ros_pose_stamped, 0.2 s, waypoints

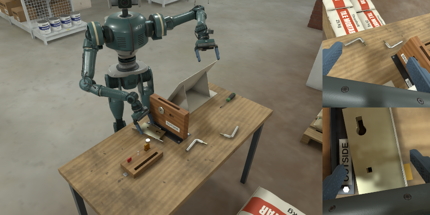R 521 -47 35, 41 27 -87, 57 -82 1, 110. L 472 378 401, 80 -14 -58, -17 -99 0, 110. Base. Camera 1713 -432 1131, -74 30 -60, 38 93 0
right_pose: {position: {x: 0.5213, y: -0.0469, z: 0.0348}, orientation: {x: -0.924, y: -0.290, z: -0.241, w: 0.069}}
right_gripper: {position: 0.1095}
left_pose: {position: {x: 0.4722, y: 0.3781, z: 0.4009}, orientation: {x: 0.885, y: -0.074, z: 0.457, w: 0.041}}
left_gripper: {position: 0.1100}
base: {forward: 0.0000, left: 0.0000, turn_left: 0.000}

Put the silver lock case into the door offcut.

right_pose: {position: {x: 0.5239, y: -0.0458, z: 0.0288}, orientation: {x: -0.924, y: -0.290, z: -0.242, w: 0.069}}
left_pose: {position: {x: 0.4721, y: 0.3785, z: 0.4009}, orientation: {x: 0.885, y: -0.074, z: 0.457, w: 0.041}}
base: {forward: -0.0001, left: 0.0000, turn_left: 0.000}
